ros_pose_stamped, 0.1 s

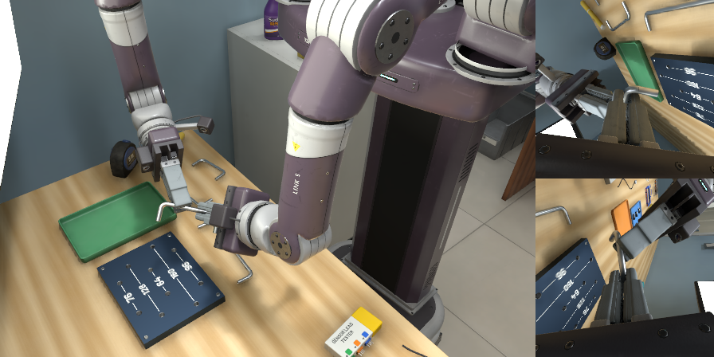R 444 -87 147, 29 88 -38, 5 38 92, 7. L 423 -43 142, 5 -90 -44, 63 37 -68, 7. Camera 731 453 700, -51 -57 -65, -75 67 0
right_pose: {position: {x: 0.4439, y: -0.0870, z: 0.1471}, orientation: {x: 0.102, y: 0.824, z: 0.546, w: 0.110}}
right_gripper: {position: 0.0067}
left_pose: {position: {x: 0.4235, y: -0.0428, z: 0.1416}, orientation: {x: 0.271, y: 0.805, z: -0.491, w: 0.195}}
left_gripper: {position: 0.0068}

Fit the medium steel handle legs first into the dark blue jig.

right_pose: {position: {x: 0.4439, y: -0.0870, z: 0.1470}, orientation: {x: 0.102, y: 0.824, z: 0.546, w: 0.111}}
right_gripper: {position: 0.0000}
left_pose: {position: {x: 0.4237, y: -0.0426, z: 0.1417}, orientation: {x: 0.271, y: 0.804, z: -0.491, w: 0.195}}
left_gripper: {position: 0.0238}
